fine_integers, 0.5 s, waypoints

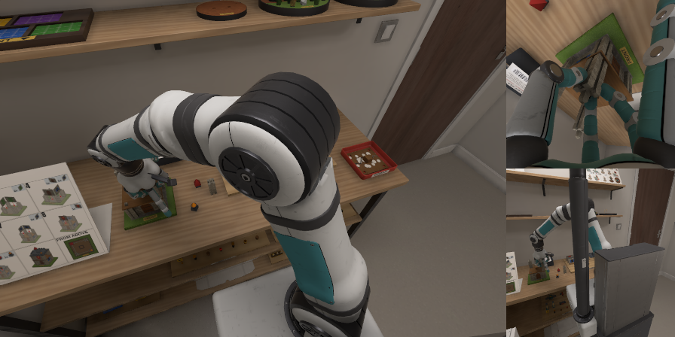R 509 335 143, 30 -1 -95, -4 100 -2, 21, tips 0 -21 146, 100 -33 140, 10 14 146, -10 14 146, -89 -29 145. Base. Head -18 49. Camera 15 165 716, 62 -20 -76, -30 -95 0
50919,33532,14258,-587,28367,-179,2131,0,-2067,14635,9995,-3286,13992,1044,1425,14622,-1030,1429,14625,-8939,-2887,14515,0,0,0,-3086,8620

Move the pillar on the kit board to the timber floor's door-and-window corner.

50917,33531,14241,-435,28320,-36,2647,0,-2380,14683,9918,-3220,14093,1196,1708,14641,-1187,1711,14645,-8957,-2932,14512,-21,-17,0,-3062,8613
